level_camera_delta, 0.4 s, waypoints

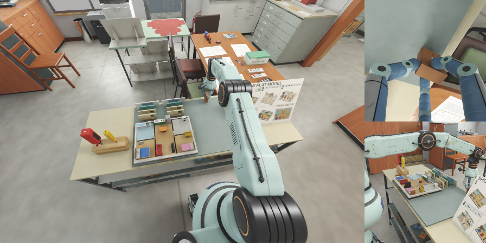R 189 679 695, -1 100 1, -5 -1 100, 23, tips 0 -19 145, 17 9 146, -18 9 146. Base. Camera 774, 0 83 56, 100 0 0

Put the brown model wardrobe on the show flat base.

R478422480500491500485t500505498i491496496m510497496 B500500500
